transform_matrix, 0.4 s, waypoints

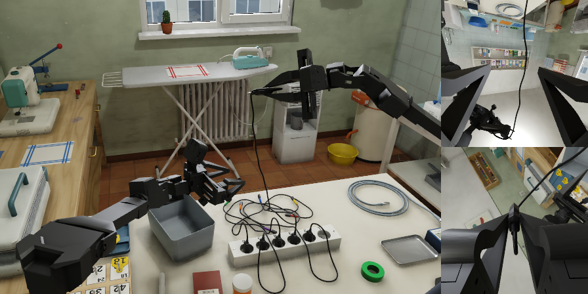R 414 -12 499, 62 73 -28, -47 6 -88, 13. L 416 65 281, 25 -96 -14, 97 26 -3, 66. Camera -299 346 789, 83 -28 -48, -32 -95 1
right matrix: 0.631 -0.470 0.617 0.414 -0.676 0.059 0.735 -0.012 -0.382 -0.881 -0.281 0.499; gripper: 0.013
left matrix: -0.062 0.966 0.250 0.416 0.130 0.257 -0.958 0.065 -0.990 -0.026 -0.141 0.281; gripper: 0.066

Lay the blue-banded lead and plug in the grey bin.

right matrix: 0.650 -0.430 0.626 0.413 -0.660 0.089 0.746 -0.012 -0.376 -0.898 -0.226 0.516; gripper: 0.003
left matrix: -0.061 0.966 0.251 0.416 0.130 0.257 -0.958 0.065 -0.990 -0.026 -0.141 0.281
